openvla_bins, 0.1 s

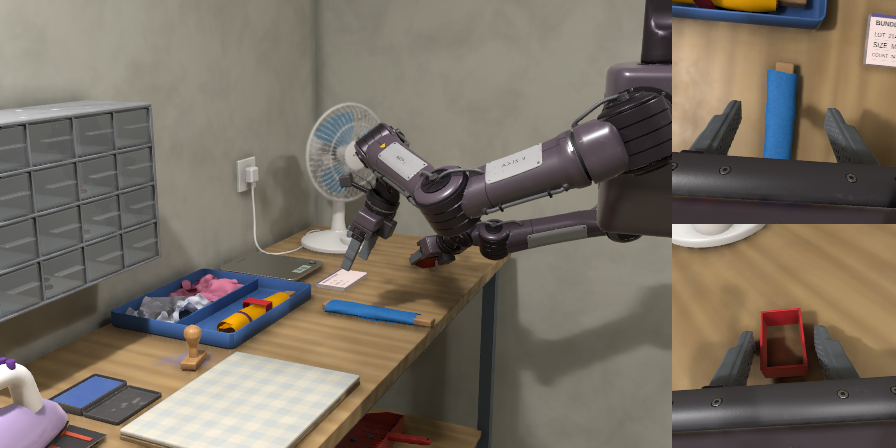R 227 87 1994, -37 36 86, 90 -11 43, 55. L 42 73 1627, -37 84 40, 44 -22 87, 77. Base. Camera 1405, -1 -97 -24

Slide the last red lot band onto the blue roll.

128 128 129 128 128 128 127 128 128 128 128 128 128 179 128 128 128
